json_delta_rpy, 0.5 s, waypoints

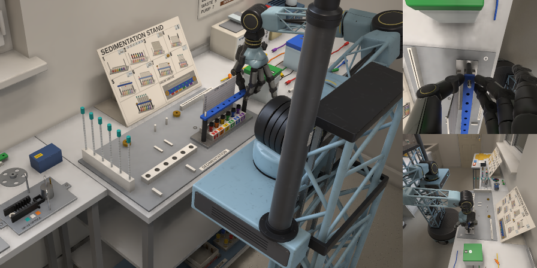R 484 -444 916, -3 2 -100, -100 -3 3, 20, tips 0 -23 175, 30 100 174, 0 19 177, -30 18 189. Camera -419 969 1952, 49 -63 -60, -76 -65 6

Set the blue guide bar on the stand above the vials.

{"arm": {"position": {"x": 0.1, "y": -0.2, "z": -2.2}, "rotation": {"roll": 0.1, "pitch": 0.1, "yaw": 0.0}, "grip": 1.00, "thumb": {"thumb_x": 0.0, "thumb_y": -93.3, "thumb_z": -16.4}, "index": {"index_x": 0.0, "index_y": 18.2, "index_z": -13.4}, "middle": {"middle_x": 0.0, "middle_y": 92.7, "middle_z": -12.3}, "ring": {"ring_x": 0.0, "ring_y": 100.1, "ring_z": -28.0}}}
